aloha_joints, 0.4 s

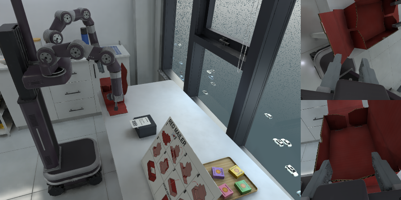R joints 15 81 11 87 -105 -63 0, 405 -83 70, 1 89 -46, 100 0 2, 75. L joints 31 42 34 96 -123 -43 70, 368 225 144, 7 -63 -77, -44 -71 55, 35. Torso joints 785. Base. Camera 226 -1389 838, 29 80 -53, 94 -33 1
[0.542, 0.738, 0.587, 1.679, -2.145, -0.752, 1.216, 0.37, 0.264, 1.414, 0.187, 1.522, -1.835, -1.093, -0.006, 0.79, 0.785, 0.000, 0.000, 0.000]

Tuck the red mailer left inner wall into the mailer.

[0.716, 1.176, 0.388, 1.330, -2.294, -1.051, 1.630, 0.37, 0.263, 1.424, 0.190, 1.516, -1.829, -1.088, -0.013, 0.80, 0.785, 0.000, 0.000, 0.000]
